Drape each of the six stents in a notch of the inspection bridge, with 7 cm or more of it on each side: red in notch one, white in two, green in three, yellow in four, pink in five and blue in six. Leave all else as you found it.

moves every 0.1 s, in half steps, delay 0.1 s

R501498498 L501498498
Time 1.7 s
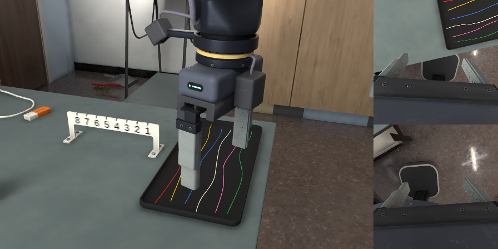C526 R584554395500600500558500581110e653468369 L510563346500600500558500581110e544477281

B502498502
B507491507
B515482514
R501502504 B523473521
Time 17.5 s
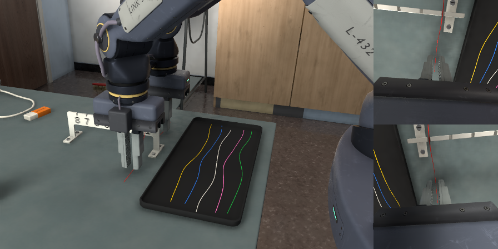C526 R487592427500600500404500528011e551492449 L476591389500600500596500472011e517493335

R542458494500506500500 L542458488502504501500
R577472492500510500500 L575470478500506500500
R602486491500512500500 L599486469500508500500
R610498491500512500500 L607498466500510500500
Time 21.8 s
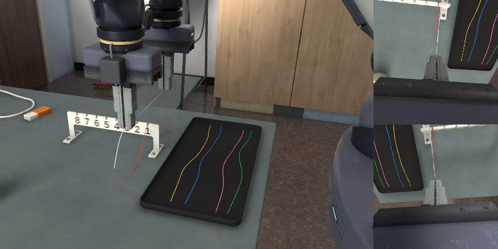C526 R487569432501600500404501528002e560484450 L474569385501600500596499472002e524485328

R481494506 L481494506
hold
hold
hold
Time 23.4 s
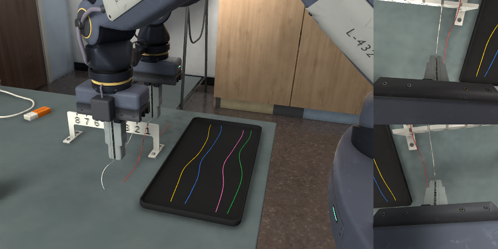C526 R483587431500600500404500528002e551492449 L470588388501600500596500472002e517493334

R498522486 L506520513
L503506503
hold
hold
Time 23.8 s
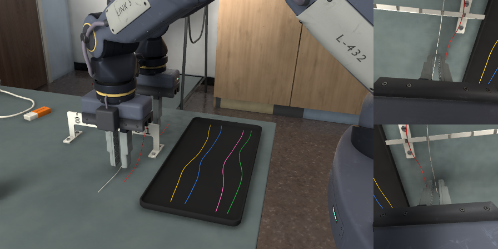C526 R482592429500600500404500528011e548495448 L471592390501600500596500472011e515496337

hold
hold
R504482499 L502480499
R510464497 L509464495
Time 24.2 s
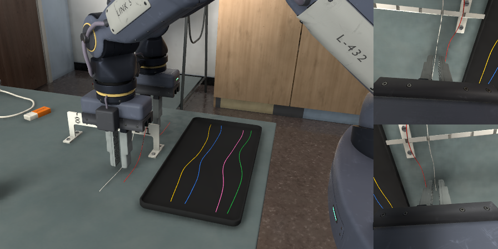C526 R482591429500600500404500528011e548495448 L471591390501600500596500472011e515496337

R532458488501502502500 L531458485501502502500
R559466481500506500500 L558468470
R581480472500510500500 L579480458500504500500
R591494469500512500500 L588494453500506500500
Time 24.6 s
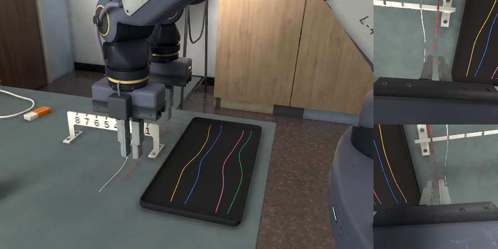C526 R490584426500600500405500531011e554489448 L478584386500600500596501471011e520489332

R598502465500510500500 L595502449500506500500
R597504467500510500500 L594504451500506500500
R597504467499510498500 L594502451499506498500
R597504467499512498500 L594502451499506498500
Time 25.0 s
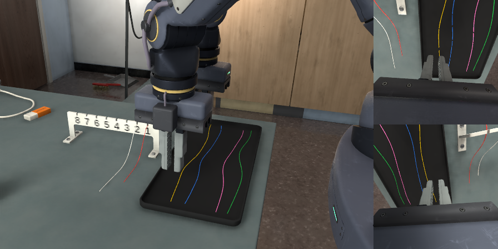C526 R509585419499600501407499538011e565480447 L497585376499600500594501467011e530480323

R590502467500510500500 L590502453499504498500
R583502471500510500500 L581502457500504500500
R563502479 L559502468500504500500
R544502485499504498500 L541502477
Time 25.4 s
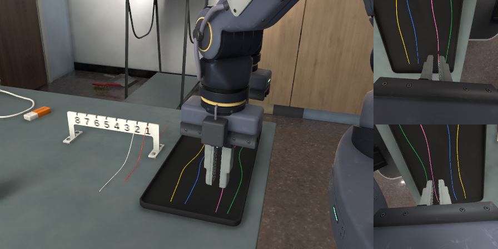C526 R527585413499600501410499545011e574474445 L514585366499600501593501464011e540474316

R521500492 L522500489499502498500
R510498497
hold
hold
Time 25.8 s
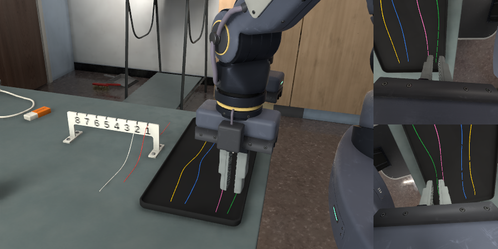C526 R530586411500600500411500546011e576473444 L518586364500600500593500463011e543473314

R502512501 L504512505500498500500
R501526502 L505524509500496500500
R501532504 L505532511500496500500
R502528501 L505530509
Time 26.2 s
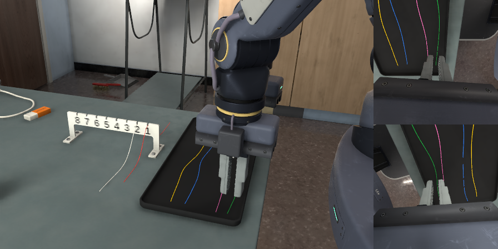C526 R530589412500600500411500545011e575474444 L518589366500600500593500464011e541473316

R504520501 L505520503500498500500
R502512499 L504512501
R502506499
hold
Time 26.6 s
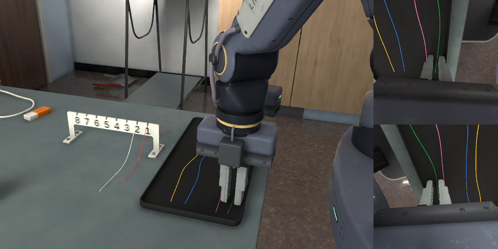C526 R531593412500600500411500545011e571475443 L519593367500600500594500465011e538475319

hold
R500498500500502500495 L502500499500500500495
R500500500
hold
hold
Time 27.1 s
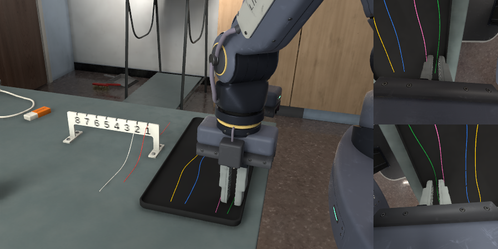C526 R531593412500600500411500546011e571475443 L519593367500600500594500465011e538475319

hold
hold
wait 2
R502492499 L502492499
R502478499 L500480500
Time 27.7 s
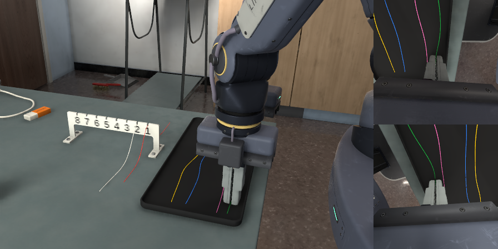C526 R531593412500600500411500546002e571475443 L519593367500600500594500465002e537475319

R499454502501498502500 L498454501
R492436509501494502500 L492434507500498500500
R472428525500486500500 L467428522501494502500
R448432542499478498500 L441434540500492500500
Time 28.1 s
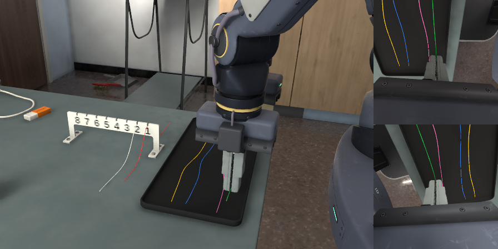C526 R530585413499600501411499545002e577473445 L518585367500600500594500466002e542473315

R425448551499476498500 L420448547498492501500
R415462550500480500500 L409460546498492501500
R404472543500486500500 L401472540
R398480536 L396480535
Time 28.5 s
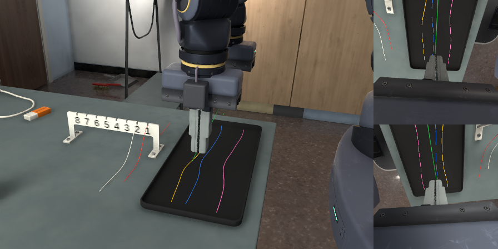C526 R516574422500600500405500531002e577474449 L503574376500600500596500471002e538475319

R394486531 L394486531
R394488531 L394488529
R400488528 L400490528
R407490525 L407490525
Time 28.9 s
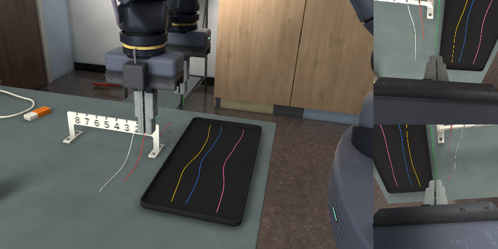C526 R495570429501600500404501528002e564482449 L481570383500600500596500472002e527482327

R427492520 L427492520
R452494514 L452494514
R479494506 L479494506
hold
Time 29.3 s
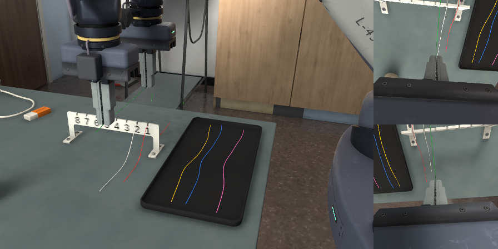C526 R479569434501600500404501528002e553489448 L465569387500600500596500472002e519490334

R502498499501500502500 L502498499
hold
hold
R502510499 L502510499
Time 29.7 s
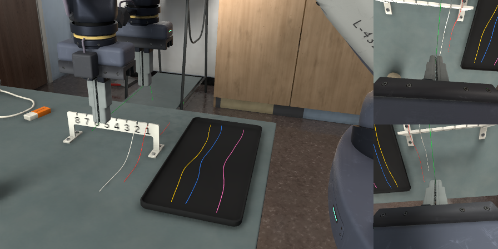C526 R478569434500600500404500528002e553490448 L465569387500600500596500472002e519490334

R502522499 L502522499
R502530499 L502530499
R500530500 L500530500
R502530499 L502530499
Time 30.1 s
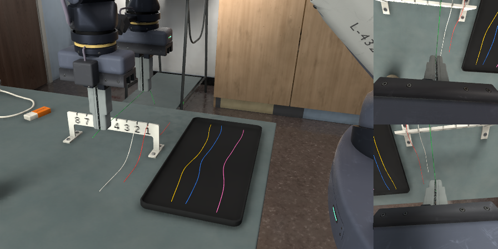C526 R478573434500600500404500528002e552491448 L464573388500600500596500472002e518491334

R502530499 L502530499
R502530499 L502530499
R501532496 L502532501
R499542490 L504542507
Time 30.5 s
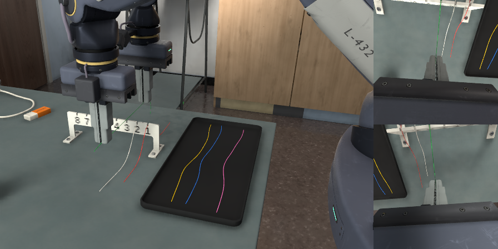C526 R478579434500600500404500528002e550493448 L464579388500600500596500472002e516493335

R497552484 L506552513
R497548482 L508548519
R498538480500500500509 L508538519502500499509
R500520485 L506520513
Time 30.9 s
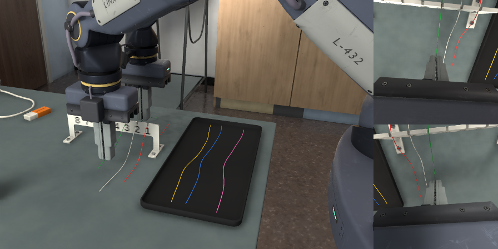C526 R477589432500600500404500528002e546497447 L465589390500600500596500472002e514497338

hold
hold
hold
hold
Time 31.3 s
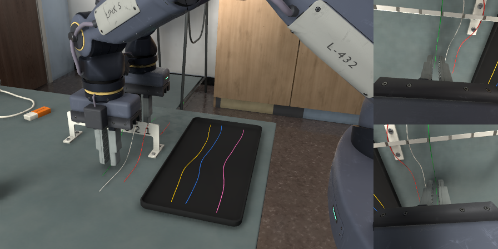C526 R477592430500600500404500528011e545498447 L466592392500600500596500472011e513499339

hold
hold
R502480499 L504478499
R510462497500498500500 L512462497500498500500
R541458490501496502500 L538458487500496500500e520468477
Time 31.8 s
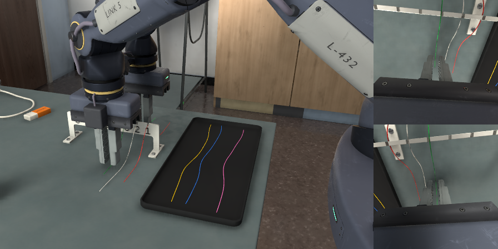C526 R477591430500600500404500528011e545497447 L466590392500600500596500472011e513498339

R577470484500494500500 L568470476500494500500e532456466
R601486476500492500500 L591486469500492500500
R609498474500490500500 L599498469500492500500
R607504475500490500500 L599504467498492501500
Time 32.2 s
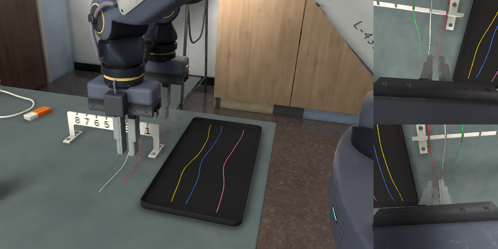C526 R489584427500600500403500525011e555488448 L477584388500600501597500476011e520489332

R598504477499490498500 L589504470500492500500
R577504484499492498500 L570504475499494498500
R555502488 L549502481499496498500
R527500494500498500500 L524500491
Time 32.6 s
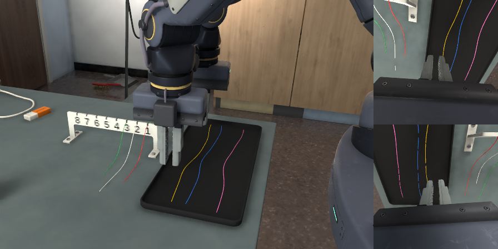C526 R509585422500600500402500518011e566480449 L495585382500600501598500481011e528481327

R510500497
hold
L502500499
R502500499 L502502499
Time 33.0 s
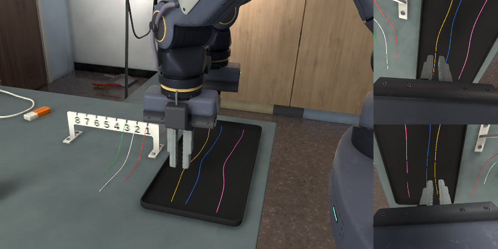C526 R512586422500600500401500517011e568479449 L498586381500600500598500482011e530480326

R504512499 L502512499
R502524499 L501524498
R502530499 L501530498
R502528499 L502528499
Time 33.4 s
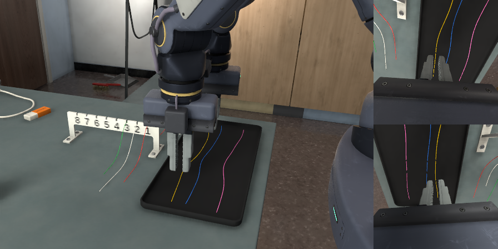C526 R512588422500600500401500517011e566480449 L498588380500600500598500482011e529481327

R504520499 L502520499
R502512499 L502512499
L500504500
hold
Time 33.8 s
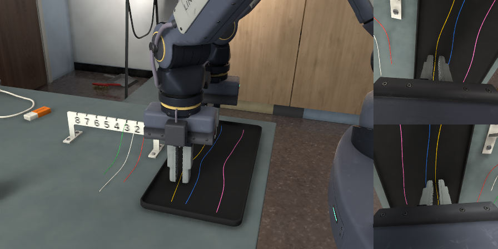C526 R512593421500600500401500517011e564481448 L498593380500600500598500482011e527483329

hold
R502498499500500500495 L502500499500498500495
R502500499
hold
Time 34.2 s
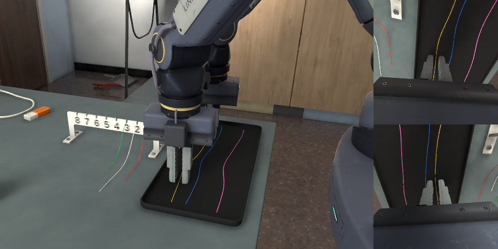C526 R512593422500600500401500517011e564481448 L498593381500600500598500482010e526483329

hold
hold
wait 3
R502492499 L502492499
R502480499 L502482499
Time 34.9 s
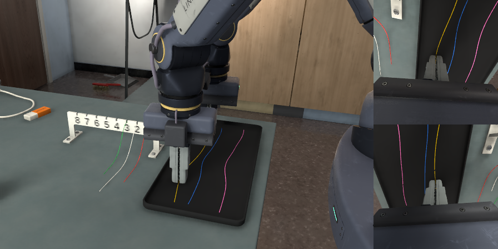C526 R512593422500600500401500517002e564482448 L498593381500600500598500482002e526483329

R500460500 L500460500
R494442502500502500500 L494442502501502502500
R471432508500506500500 L474432505500506500500
R445434518500512500500 L453434512500512500500
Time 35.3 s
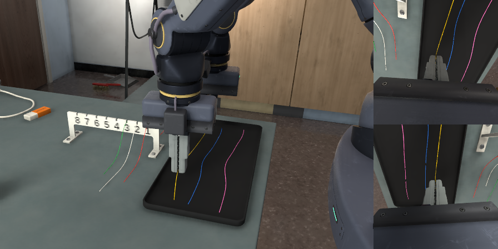C526 R512586422500600500402500517002e568479449 L497586381500600500598500482002e529480327

R422444525500514500500 L432444516500512500500
R410456529500514500500 L421456521500512500500
R406470528 L413470522500508500500
R406480528500504500500 L407480525500504500500
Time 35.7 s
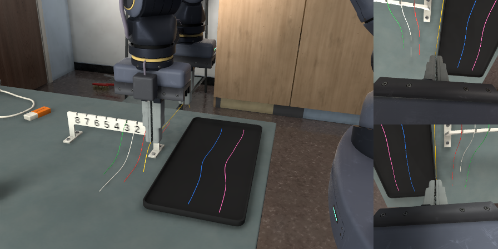C526 R497574427500600500403500526002e564481449 L484574384500600500597500474002e527482327

R408486527 L407486525
R416490525 L418492524
R436492517 L436492517
R457494511 L458494512
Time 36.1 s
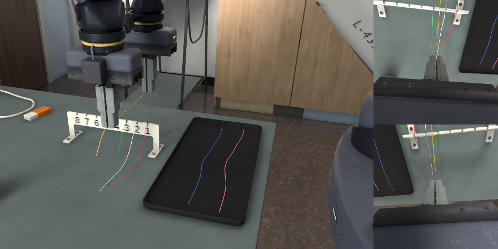C526 R478571432501600500404501528002e552490447 L466571389501600500596499472002e518492335

R481496506 L481496506
hold
hold
hold
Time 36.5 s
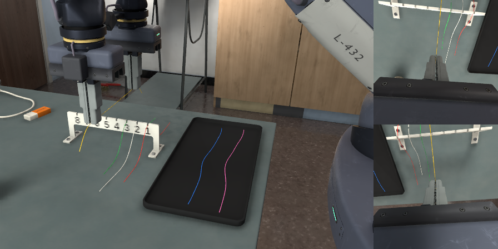C526 R472571434500600500404500528002e548494446 L460571391501600500596499472002e515495338

hold
R501510498 L502508499
R501520498 L502518499
R502526499 L502526499
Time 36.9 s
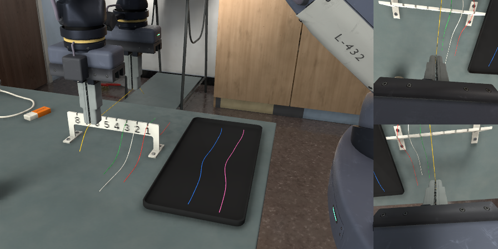C526 R472571434500600500404500528002e548494446 L460571391500600500596500472002e515495338

R500526500 L502526499
R502526499 L502526499
R502528499 L502528499
R501530498 L502530501
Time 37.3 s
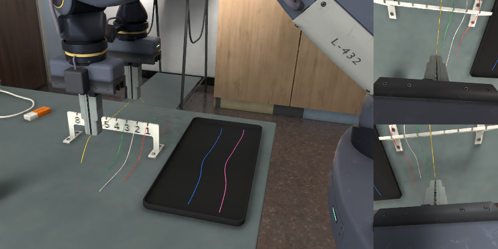C526 R472577434500600500404500528002e547496446 L460577391500600500596500472002e514497338

R501532496 L503532503
R499540490 L505540509
R497546484 L506546515
R498546478 L508544521
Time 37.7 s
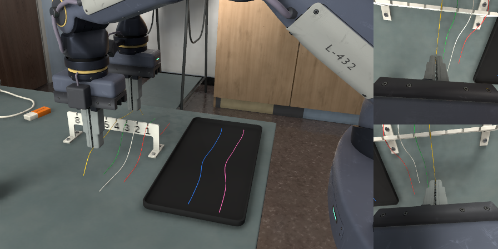C526 R472584433500600500404500528002e545498446 L460584392500600500596500472002e513499339

R496534480501500502509 L508534519500502500509
R499516488 L505516511
R501504496
L502498501
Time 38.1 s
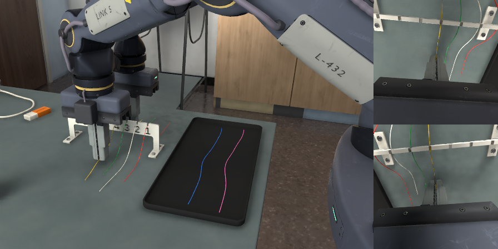C526 R471591430500600500404500528003e542502445 L461591395501600500596499472002e511503342

hold
hold
hold
hold
R504478499 L503478497
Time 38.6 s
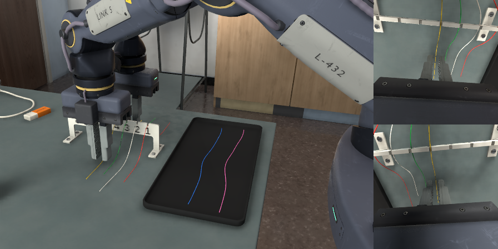C526 R471592429500600500404500528011e542502445 L461591396500600500596500472011e511503343

R512460497500502500500 L511460495
R541456490e530464510 L542458486501498502500
R574468482500504500500e546450516 L574470474500496500500
R600484479500506500500 L597482463500496500500
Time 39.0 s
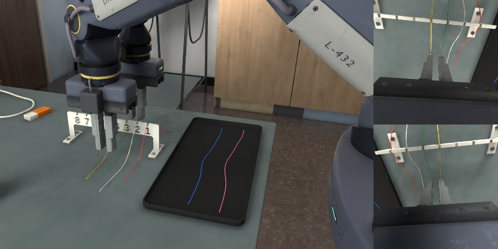C526 R476585428500600500404500529011e545497445 L466585394500600500596500472011e514498340

R606496477500508500500 L603494461500496500500
R610502476499508498500 L607502460500494500500
R609502474499506498500 L607504460
R614504475499506498500 L611504459499496498500
